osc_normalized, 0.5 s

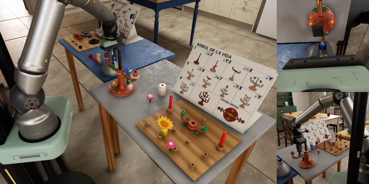R 356 382 967, 0 -1 -100, -84 -54 1, 21. Base. Camera 372 -649 1514, 9 79 -60, 99 -12 -1

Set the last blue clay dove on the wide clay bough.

[0.000, 0.001, -0.060, 0.000, 0.000, 0.000, 0.71, 0.000, 0.000, 0.000]
